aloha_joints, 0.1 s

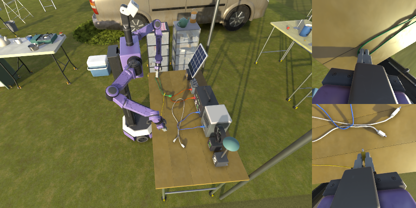R joints 94 134 62 108 -77 -54 -9, 240 -622 80, 37 -2 -93, -8 -100 -1, 12. L joints 113 22 15 124 -35 -6 -6, 290 140 16, -18 -37 -91, -50 -76 41, 1. Torso joints 820. Base. Camera 116 -1278 1154, 6 66 -75, 99 -15 -4
[1.973, 0.389, 0.260, 2.169, -0.606, -0.113, -0.106, 0.02, 1.633, 2.332, 1.082, 1.890, -1.342, -0.942, -0.161, 0.13, 0.820, 0.000, 0.000, 0.000]

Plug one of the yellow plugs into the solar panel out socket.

[1.974, 0.389, 0.259, 2.169, -0.605, -0.114, -0.105, 0.06, 1.691, 2.245, 1.095, 1.649, -1.182, -1.012, -0.330, 0.00, 0.820, 0.000, 0.000, 0.000]
